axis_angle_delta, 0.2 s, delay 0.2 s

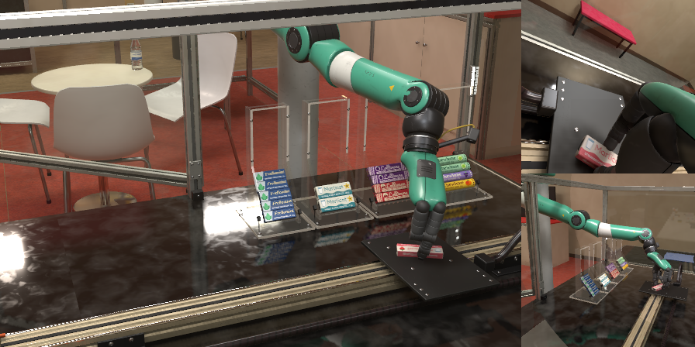R -16 851 971, 7 -4 -100, 47 88 0, 12, tips 22 35 153, 23 80 155, 9 55 79. Camera 661 1858 1582, -32 -87 -37, -94 34 -1

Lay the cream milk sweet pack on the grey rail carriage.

position: 0.0 -0.1 0.0; rotation: -0.80 0.56 0.22 0.1; gripper: 1.1; thumb: 0.0 -0.1 0.0; index: 0.0 0.1 0.0; middle: 0.0 0.0 0.0
